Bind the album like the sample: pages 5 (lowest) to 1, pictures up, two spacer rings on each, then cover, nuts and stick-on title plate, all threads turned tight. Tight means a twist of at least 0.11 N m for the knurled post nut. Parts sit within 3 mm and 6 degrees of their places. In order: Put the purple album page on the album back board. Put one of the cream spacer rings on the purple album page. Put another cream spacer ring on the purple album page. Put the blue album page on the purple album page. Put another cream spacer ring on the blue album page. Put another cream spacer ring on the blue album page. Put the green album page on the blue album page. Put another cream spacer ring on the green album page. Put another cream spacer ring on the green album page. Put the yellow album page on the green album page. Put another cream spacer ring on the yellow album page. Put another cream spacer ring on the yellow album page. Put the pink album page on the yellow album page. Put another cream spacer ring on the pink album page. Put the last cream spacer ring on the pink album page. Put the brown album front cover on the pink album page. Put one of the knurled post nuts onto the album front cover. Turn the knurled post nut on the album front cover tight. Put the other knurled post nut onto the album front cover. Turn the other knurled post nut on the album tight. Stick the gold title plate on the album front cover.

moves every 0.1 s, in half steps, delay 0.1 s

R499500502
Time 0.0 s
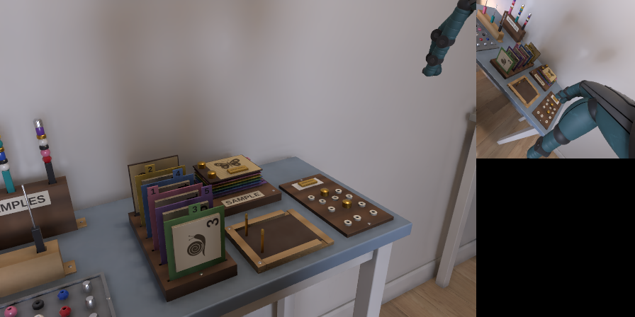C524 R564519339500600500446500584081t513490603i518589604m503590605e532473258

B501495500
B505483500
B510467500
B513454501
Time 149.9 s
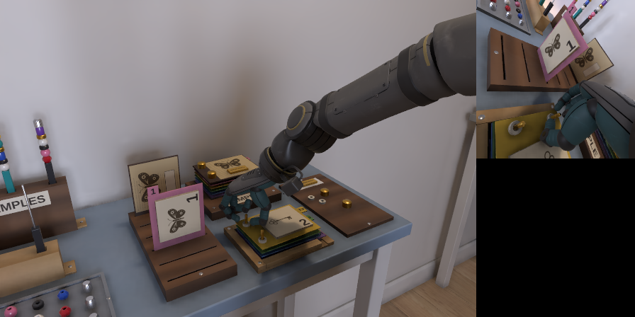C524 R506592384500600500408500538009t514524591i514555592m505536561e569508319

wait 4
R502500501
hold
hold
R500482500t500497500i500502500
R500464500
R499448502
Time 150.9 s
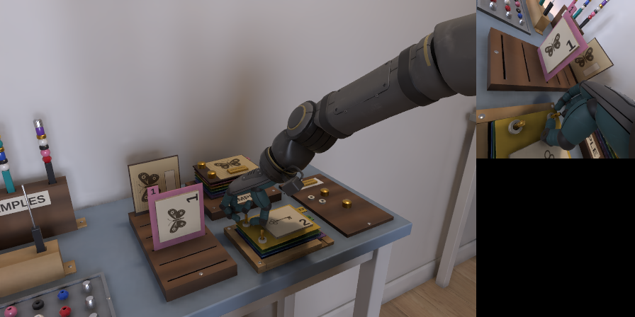C524 R506591384500600500408500538010t514523591i514556592m505536562e569507318

R500450500
R500466500
R502482501
hold
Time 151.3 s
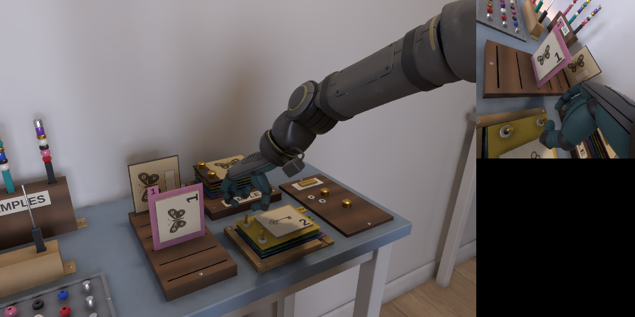C524 R506584384500600500408500538012t514522591i514557592m505536562e568505315

R499498502
hold
hold
Rt500499501i500501502m500500501
Rt500495507i499508508m499501510
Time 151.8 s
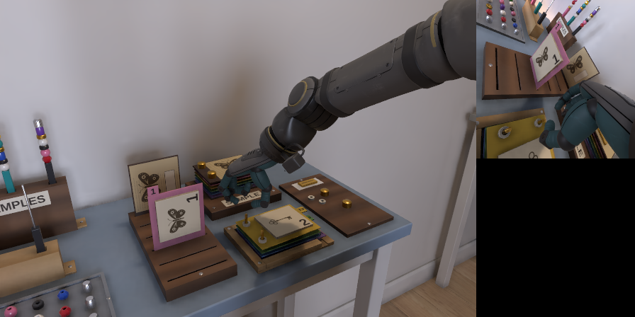C524 R506583384500600500408500538013t514521591i514557592m505536562e568505315

Rt500483513i500520513m499510528
Rt501475512i502526510m498535539
Rt500474505i503520504m499546532
Rt498483500i502511500m499538515
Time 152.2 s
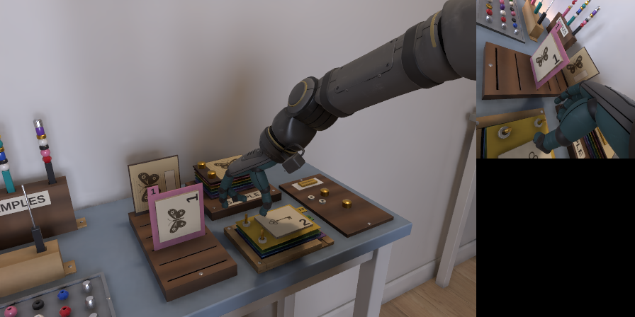C524 R506583384500600500408500538064t515498605i515584605m504564603e568505315

Rt498492499i502505499m500522502
Rm500512499
Rm500507500
hold
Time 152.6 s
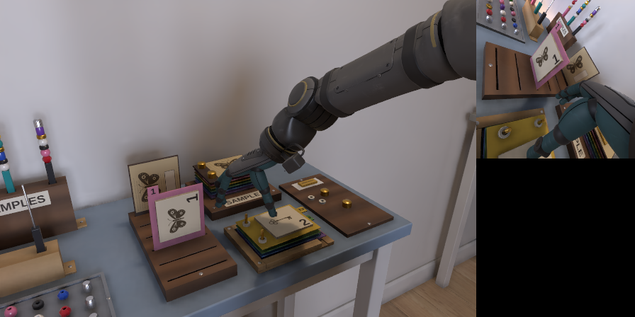C524 R506583384500600500408500538081t513490603i517589604m503588605e568505315

R496494509t500505501i500491501m500492500
R490486525t500510501i500485501m500488500
R478470543500506500500t500513501i500486501m500488500
R463452559500516500500t500512500i500488500m500488500
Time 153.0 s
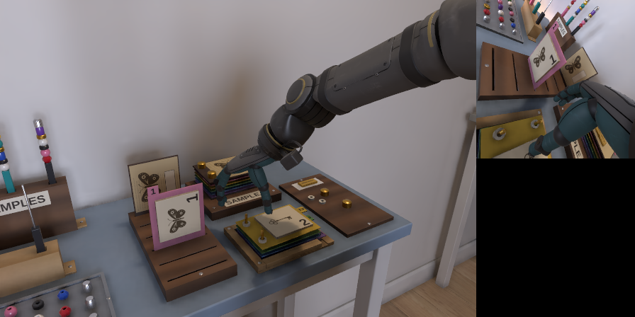C524 R504581387500600500408500538065t513499605i517575605m503578605e567506317

R443432563502530501500t500511500i500488500m500488500
R425416558502540501500t500512500i500489500m500488500
R411406536503550502500t500512500i500488500m500488500
R401404508503556502500t500511500i500495500m500488500
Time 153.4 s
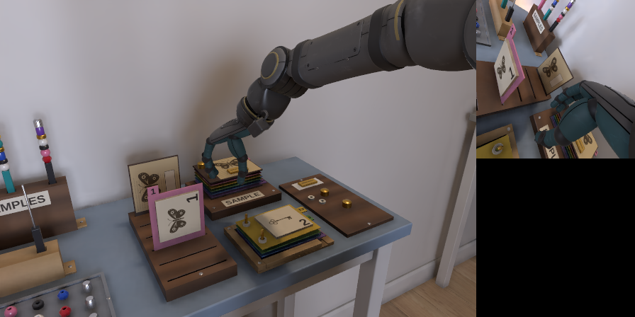C524 R491567396500600500419500559034t513515605i517560606m503562605e558507319

R402414470503560502500t500510500i500494500m500495500
R413432436502562504500t500503500m500496500
R437462411502558504500t500504500m500498500
R466492400502550504500t500503499i500497499m500497499
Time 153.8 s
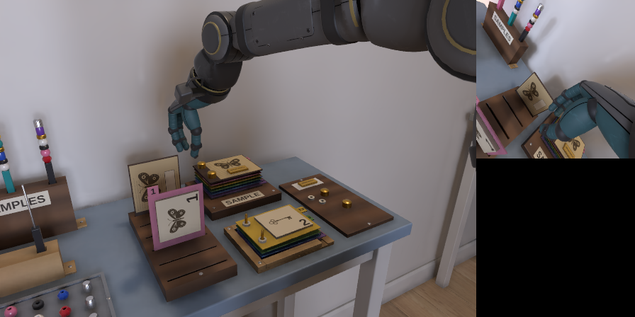C524 R479557388499600502440498580023t513520605i517556606m503557605e549503310

R489514408502534501500t500507498i500495499m500497499
R505524428500520500500t500501500i501500500m500499500
R508522452m500501500
R507514476499504502500
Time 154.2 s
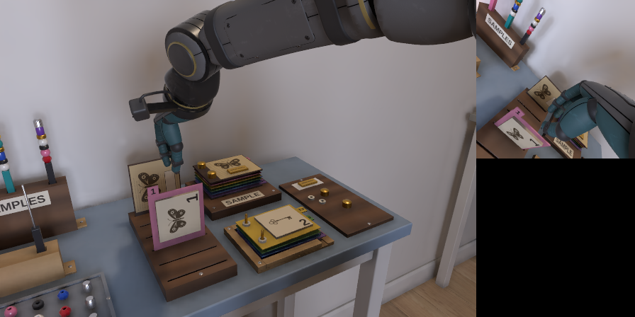C524 R478560375499600503454497589019t513524604i518554605m503555605e549500299

Ri500501500m500501500
hold
hold
R499514502
R499530502
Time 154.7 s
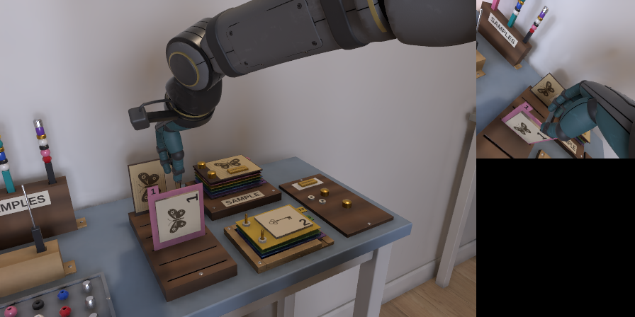C524 R478561374498600503454497589020t513523605i518555605m503556605e549500298

R499546502
R501550503
R501548503
R500542500
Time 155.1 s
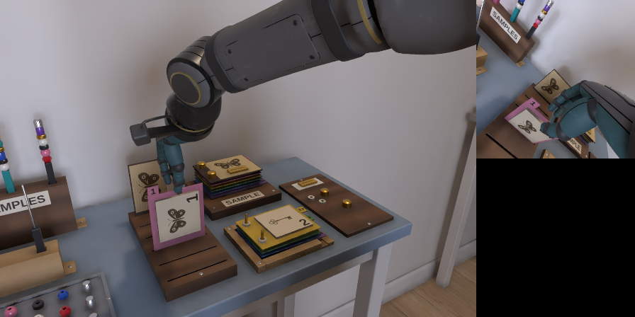C524 R478568374498600503454497589020t513523605i518555605m503556605e549500300

R500528500
R500514500500498500500
hold
R502500501t500503500i500498500m500498500
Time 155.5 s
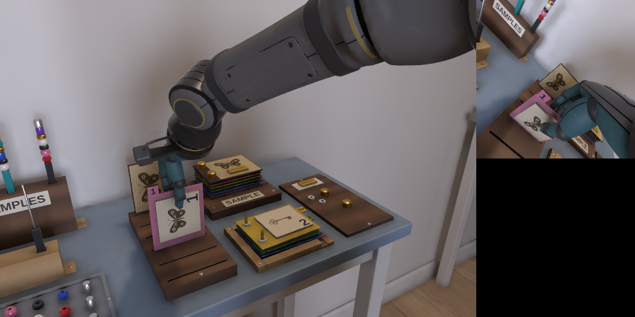C524 R478572374498600503454497589020t513523605i518555605m503556605e548500301

Rt500505500i500496500m500496500
Rt500505500i500496500m500496500
Rt500505500i500495500m500496500
Rt500505500i500495500m500496500
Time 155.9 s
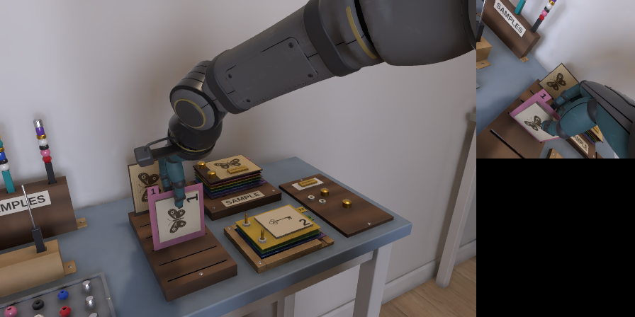C524 R478572374498600503453497588012t513527605i518552605m503552605e548500301

Rt500505500i500495500m500496500
Rt500505500i500495500m500495500
Rt499500500i500499500m500495500
Rt500502499i500499499m500499500
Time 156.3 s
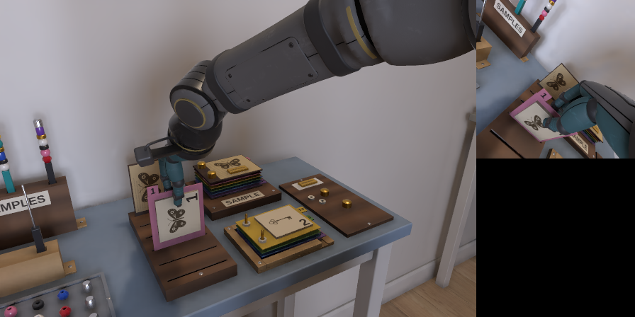C524 R478572374498600503453497588004t513530605i518547606m503547606e548500301

Rt500507497i499496498m500500499
Rt501512496i499494498m500499499
Rt501513496i499492498m500497499
Rm500496498
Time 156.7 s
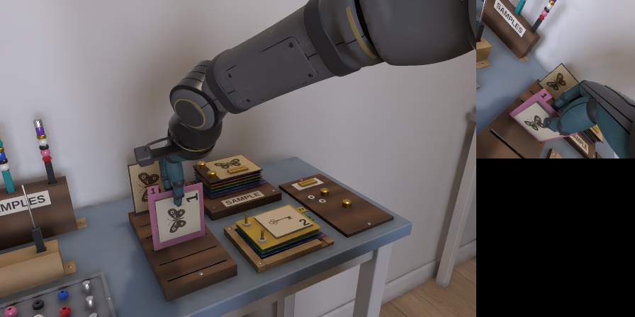C524 R478572374498600503453497588003t513532604i517547606m503548605e548500301

Ri500492497
Rt501511496
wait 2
R500480500
R503462502
R513450506
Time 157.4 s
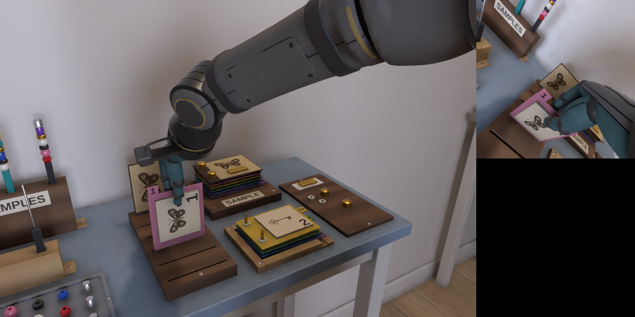C524 R478571374498600502453497588003t513532605i518547605m503547605e548500300

R525452512498502499500
R541462518492510502500
R553472521479520505500
R558482522469530510500
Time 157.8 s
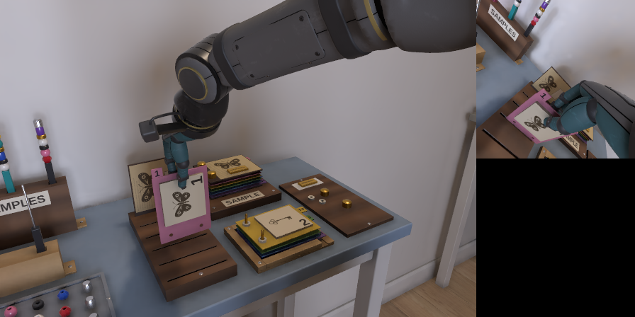C524 R482564376498600500456499590003t513532604i518547605m503547605e550500298

R557490519458538513500
R554496520453544516500
R555500518450548517500
R557504519450548517500
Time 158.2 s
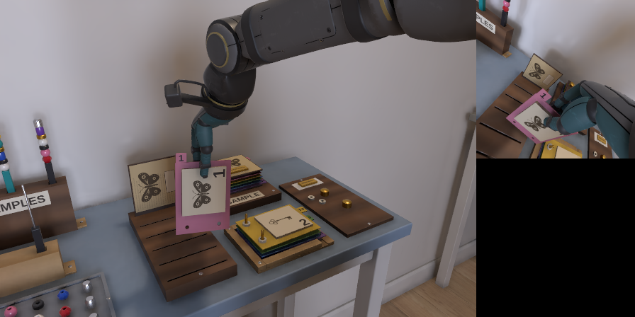C524 R491562378488597479475518595003t513532604i518547605m503547605e551500301

R560508519449548514500
R559512516449546514500
R562514515451548515500
R562518515451548515500
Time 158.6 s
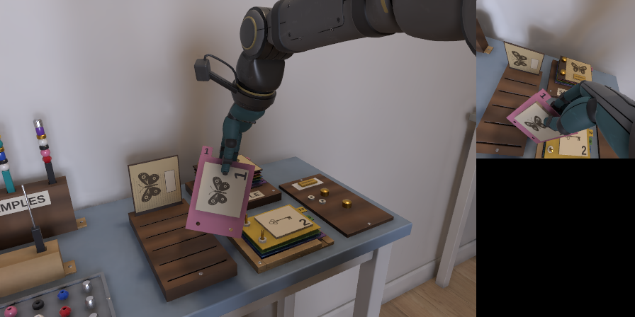C524 R500563380471586458498544590003t513532604i518547605m503547605e552502308

R564520516451548515500
R562524515451546515500
R562526515451546515500
R562528515451546515500e528522545
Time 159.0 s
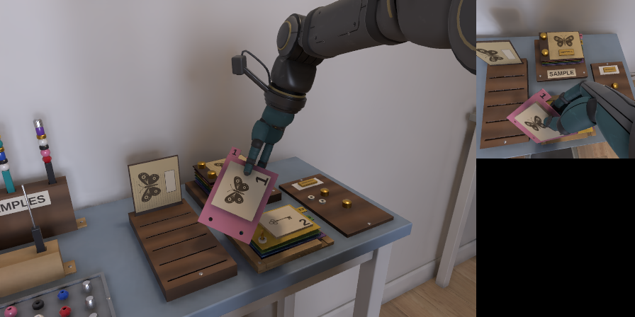C524 R510566382451569446516568572003t513532604i518547605m503547605e555504314

R562530515450546517500
R560532514450548517500
R558532515451546515500
R558536515452546514500
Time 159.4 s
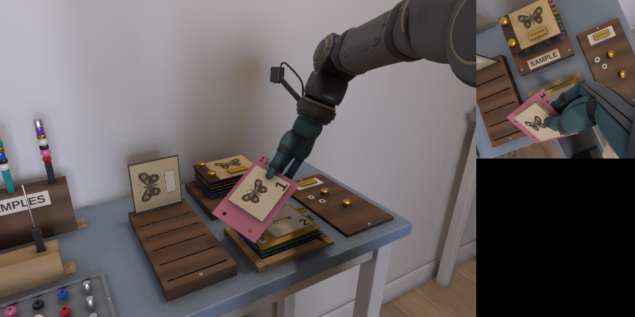C524 R519570385431547446525586544003t513532604i518547605m503547605e559509322

R556536516455542513500
R549536516466532511500
R540532515478520507500
R527522511
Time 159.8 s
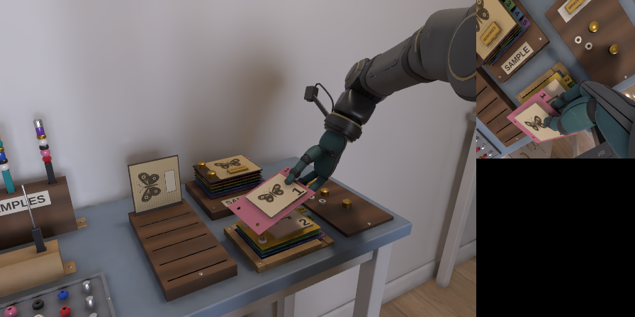C524 R528576388416530454525595516003t513532604i518547605m503547605e564513328

hold
hold
R500500500500500500500
hold
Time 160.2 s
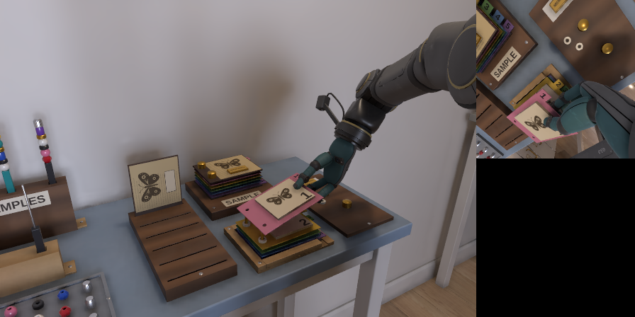C524 R530578389415528455525596513003t513532604i518547605m503547605e564514329

hold
R499504502498504499500
R499508502498506499500
R499512502498506499500
R500512500
R500512500
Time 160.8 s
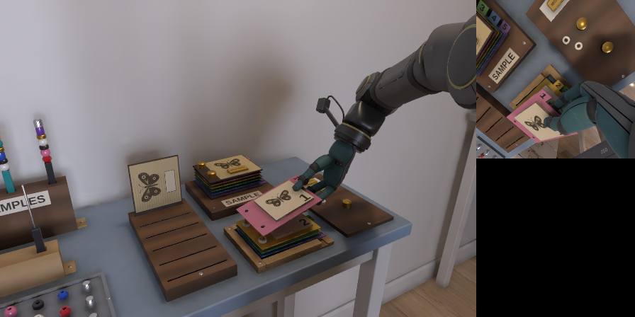C524 R530579389414528457525596512003t513532604i518547605m503547605e564515329

R500514500
R500518500
R500522500
hold
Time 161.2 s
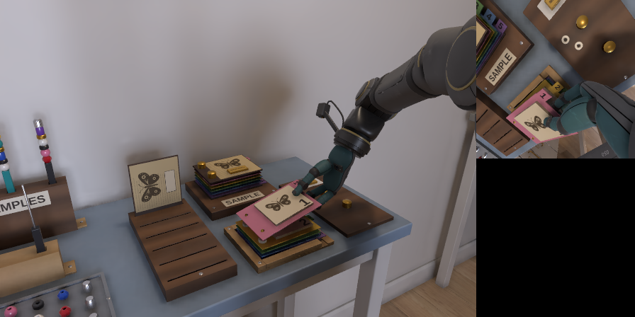C524 R530582389414528458525596511003t513532604i518547605m503547605e564515330

hold
hold
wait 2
Rt501508498i499494498m501497499
Rt500503499i500498499m500499499
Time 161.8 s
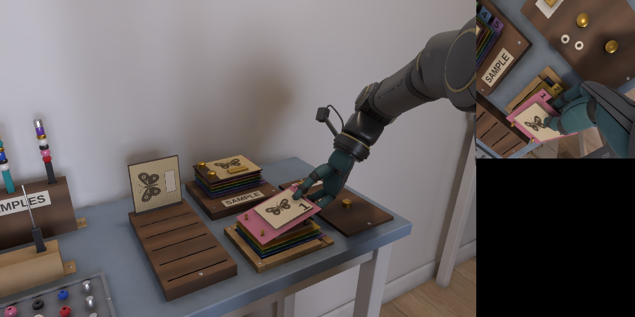C524 R530583389414528458525596511003t513532605i518547605m503547605e564515330

Rt500499500i500501500m500501500
Rt500499500i500501500
Rt500498500i500502500m500502500
Rt500498500i500502500m500503500
Rt500496500i500504500m500504500
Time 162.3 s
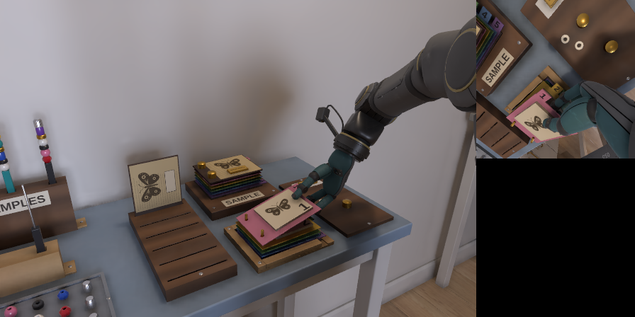C524 R530583389414528458525596511007t513529605i518549606m503549605e564515330

Rm500502500
hold
hold
R502500501501500498500
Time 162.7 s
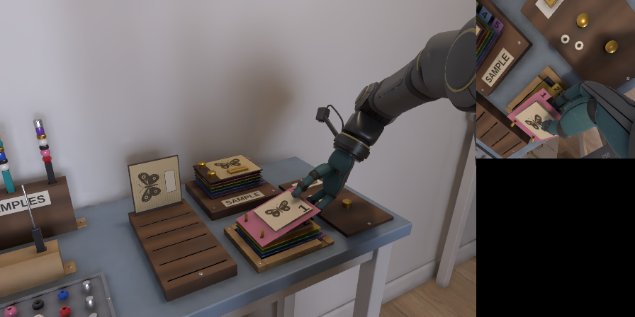C524 R530583389414528458525596512014t512526605i518552606m503552605e564515330

R508500506505500489500
R518500510510500478500
R526498515516500470500
R530496516519500465500
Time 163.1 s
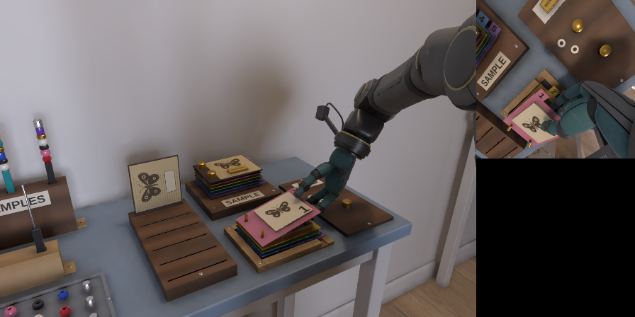C524 R532584390417538459534593516014t512526605i518552606m503552605e563514329

R530496516519500465500
R528496516517500468500
R524498518515496478500
R522498522512490489500
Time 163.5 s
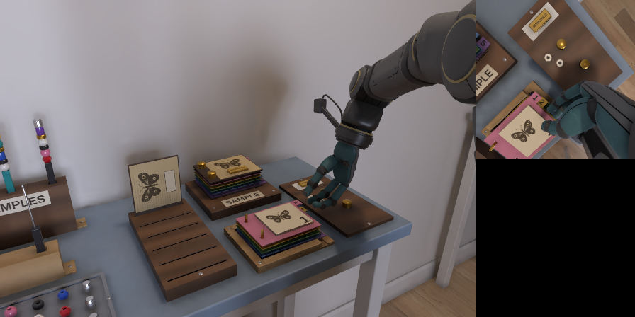C524 R537584393426556464550583525014t512526605i518552606m503552605e561512326

R515498520516474498500
R509500518521458505500m500501500
R503500517526446508500
R502500516529440510500
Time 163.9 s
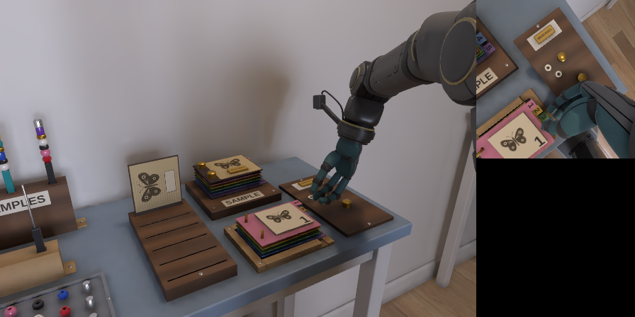C524 R540584396435560455541579546014t513526605i518552606m503553605e562513328

R500500514531438511500
R500500514532436510500
R498500513532436510500
R498500513532438510500
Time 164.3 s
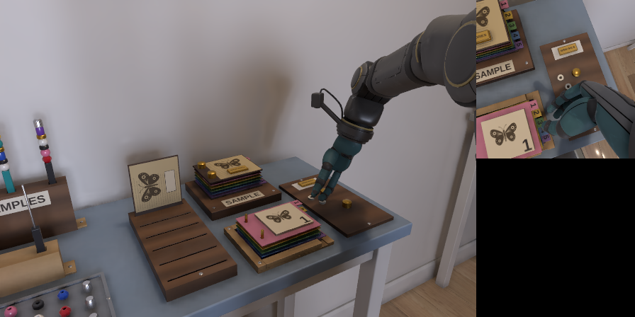C524 R540584398448565446518571568014t513526605i518552606m503553605e563514329

R499500512532438510500
R499500512530440508500
R501500510526448508500
R501500510520460506500
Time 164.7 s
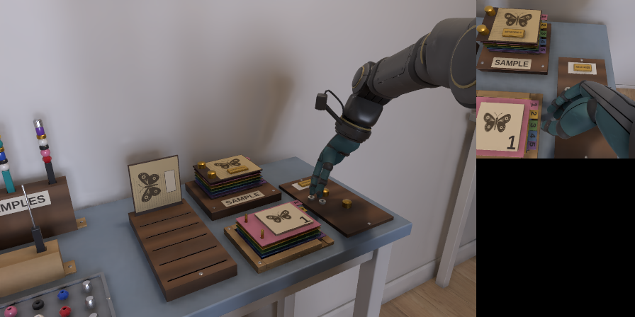C524 R540584400464573442489558581014t513526605i518552606m503553605e566515330

R501500506511476505500
hold
hold
hold
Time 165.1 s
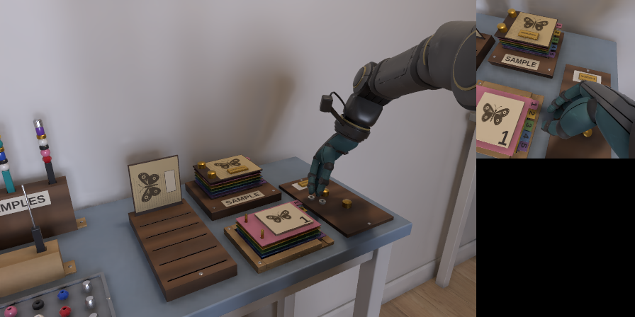C524 R541584400468575442479554582014t513526605i518552606m503553605e567516330

hold
Rt500496500i499506501m500497498
Rt500486502i498518502m501488488
Rt500473500i497529500m501483473
Rt501470498i496529497m502487464
Rt500476497i496520496m501497473
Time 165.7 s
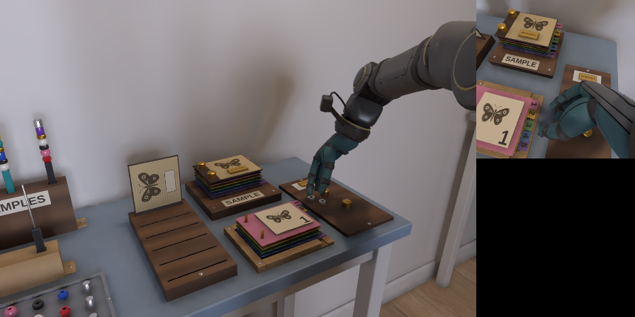C524 R541584400468575442479554582036t512508606i516575607m504538585e567516330

Rm501501485
Ri499503499m500501494
hold
R499500502503498499500t500506501i500497501
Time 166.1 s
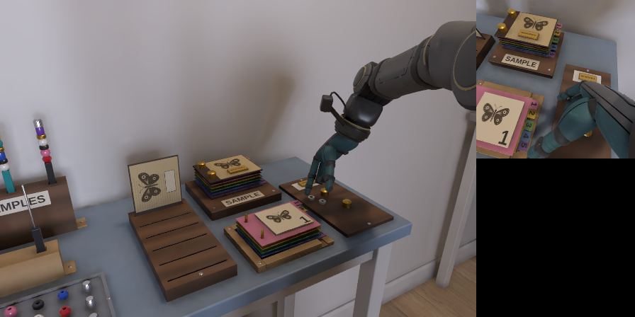C524 R541584400468575442479554582061t513490603i513589604m505537563e567516330

R501500503506490502500t500510499i500492501
R501500503511478502500t500513494i500489497
R501502506518464505500t500513488i500488491
R500504507524452507500t500511488i500488487
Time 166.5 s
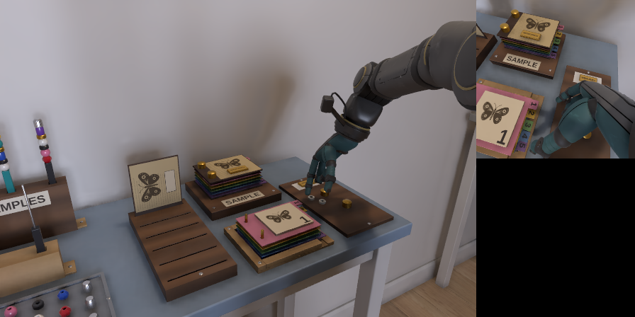C524 R541585401473578443471549582040t513504599i513576601m505537563e567516331

R501504510528446509500t500511492i500490490
R503506509528442509500t501511496i501490495
R502506511529440510500t501509499i501491499e525518512
R504506512530440508500t501504499i501495499e525520512
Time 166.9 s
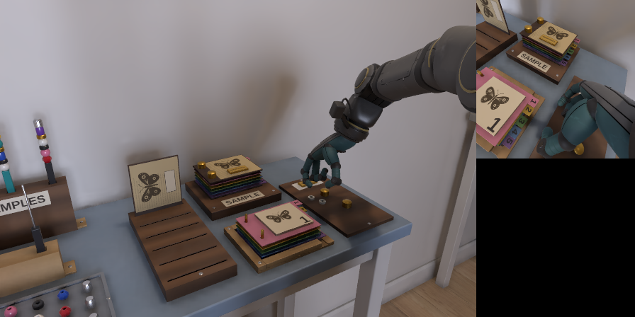C524 R542586402485584449446537576022t513516591i513564592m505537563e570518332

R505508513530440508500i501495500
R505508513530442508500t500499500
R507508514530442508500t500501500i500497500
R505508513529442510500t500503500
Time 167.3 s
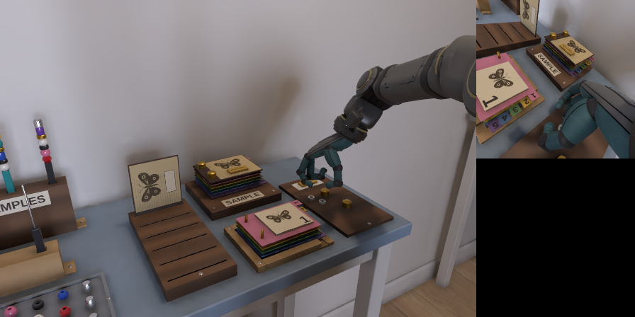C524 R543587405497593463419519555017t514518591i514558592m505537563e574522334

R507508514528440509500t500501499i500498499
R507508514528440509500t500503499i501496499m500500498
R507508512530440508500t500499500i500499500m501500500
R507508512530442508500t500502500i500498500m500500499
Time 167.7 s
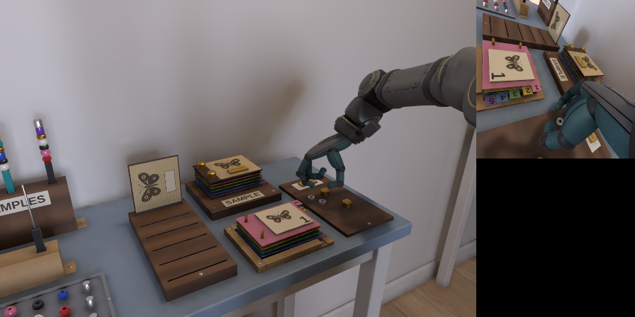C524 R544589408502597476405509531013t514521590i515555591m505537562e576527338

R508506510530442508500t500501501i499502501m500500501
R508506510528444509500
R508504510522454507500i500502500
R506504509518464505500
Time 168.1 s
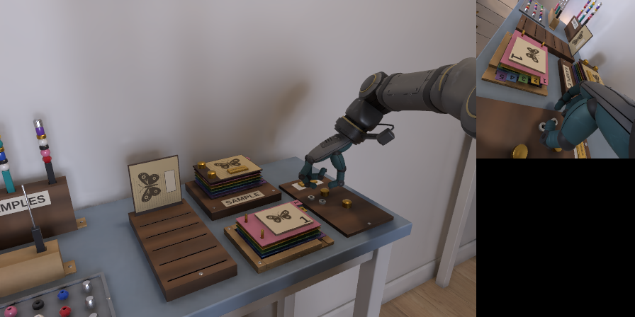C524 R545590410501600494400501499012t514522591i514557592m505537562e578531340

R504502508
hold
hold
hold
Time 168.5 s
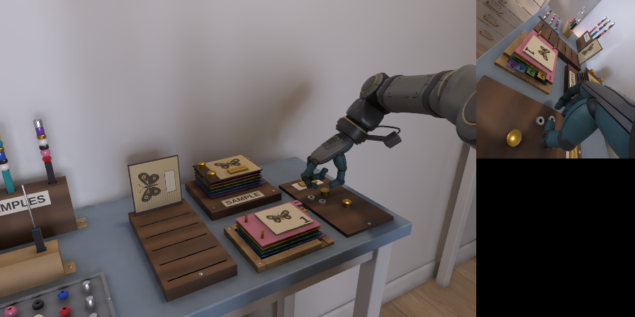C524 R546590411500600500401500487013t514522591i514557591m505537562e578533341

R498514499500498500500
R498530499
R498542499
R500542500
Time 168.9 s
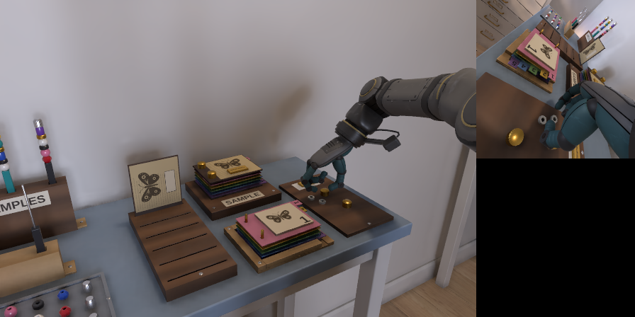C524 R546594411500600500401500486013t514522591i514557591m505537562e578534341

R500534500
R500524500
R500514500
hold
